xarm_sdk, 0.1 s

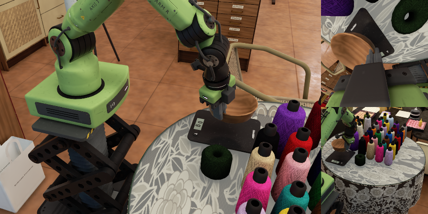R 470 6 123, 13 23 -96, -48 -83 -27, 4. Camera 515 -690 636, -25 77 -59, 95 31 0
arm.set_servo_cartesian([469.8, 6.5, 123.0, -164.4, 0.1, -29.9])
arm.set_gripper_position(36)

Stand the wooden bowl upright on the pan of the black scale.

arm.set_servo_cartesian([472.8, 10.7, 90.6, -163.9, -0.1, -29.9])
arm.set_gripper_position(4)
